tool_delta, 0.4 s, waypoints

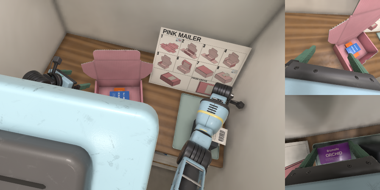R 444 893 355, 31 95 -6, -18 0 -98, 99. L -241 760 446, 44 72 54, 81 -5 -59, 105. Base. Camera 915, 6 90 44, 100 -6 0

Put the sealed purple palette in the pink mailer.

R517500445500500500490 L500500500 B500500500
